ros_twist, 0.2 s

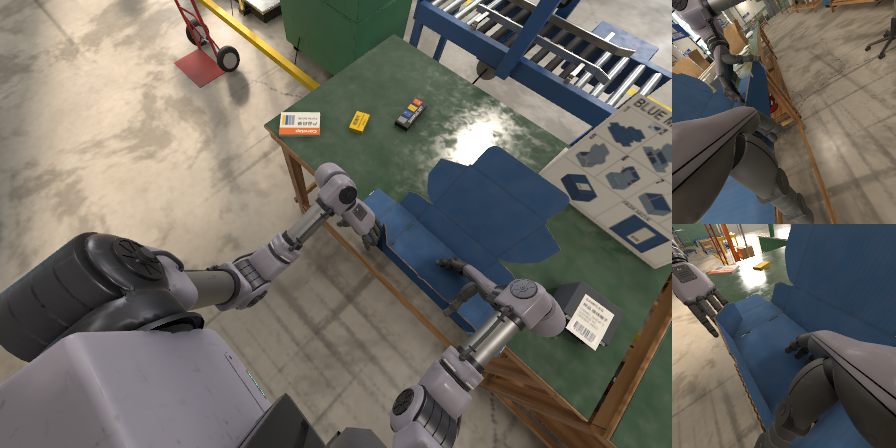R 485 -90 867, -55 32 -77, 74 61 -27, 96, tips 20 -27 116, 27 114 118, 5 117 118, -17 115 117, -41 108 99. L 420 191 838, -3 2 -100, -18 98 2, 96, tips 15 12 123, 26 -106 124, 5 -106 126, -16 -106 122, -40 -103 102. Base. Camera 199 40 1597, 25 26 -93, 73 -68 0

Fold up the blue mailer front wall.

right_twist: {linear: {x: 0.000, y: 0.000, z: 0.000}, angular: {x: 0.00, y: 0.00, z: 0.00}}
right_gripper: {position: 0.096}
right_thumb: {thumb_x: 0.000, thumb_y: 0.000, thumb_z: 0.000}
right_index: {index_x: 0.000, index_y: 0.000, index_z: 0.000}
right_middle: {middle_x: 0.000, middle_y: 0.000, middle_z: 0.000}
right_ring: {ring_x: 0.000, ring_y: 0.000, ring_z: 0.000}
right_little: {little_x: 0.000, little_y: 0.000, little_z: 0.000}
left_twist: {linear: {x: 0.166, y: -0.084, z: 0.001}, angular: {x: 0.00, y: 0.00, z: 0.00}}
left_gripper: {position: 0.096}
left_thumb: {thumb_x: 0.000, thumb_y: 0.000, thumb_z: 0.000}
left_index: {index_x: 0.000, index_y: 0.000, index_z: 0.000}
left_middle: {middle_x: 0.000, middle_y: 0.000, middle_z: 0.000}
left_ring: {ring_x: 0.000, ring_y: 0.000, ring_z: 0.000}
left_little: {little_x: 0.004, little_y: 0.008, little_z: 0.001}
cmd_vel: {linear: {x: 0.000, y: 0.000}, angular: {z: 0.00}}
